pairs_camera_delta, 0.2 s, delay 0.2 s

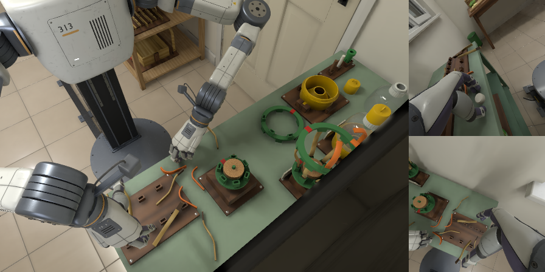R -146 147 578, -4 -7 100, 49 87 8, 96, tips 15 -12 123, 24 105 124, 6 106 125, -10 40 67, -22 39 60. L -66 52 921, -1 55 84, 69 -60 40, 40, tips 15 -19 124, 23 -75 125, 6 -75 125, -10 -40 66, -21 -39 60. Base. Camera 812, 0 -53 -85

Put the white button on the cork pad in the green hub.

R: thumb thumb_x=+0 thumb_y=+0 thumb_z=+0 index index_x=-1 index_y=+0 index_z=+0 middle middle_x=+0 middle_y=+0 middle_z=+0 ring ring_x=+0 ring_y=+0 ring_z=+0 little little_x=+0 little_y=+0 little_z=+0 | L: position x=+0 y=+0 z=+0 grip=-10 thumb thumb_x=+0 thumb_y=-6 thumb_z=+0 index index_x=+0 index_y=+6 index_z=+0 middle middle_x=+0 middle_y=+6 middle_z=+0 ring ring_x=+0 ring_y=+0 ring_z=+0 little little_x=+0 little_y=+1 little_z=+0 | base forward=+0 left=+0 turn_left=+0.0
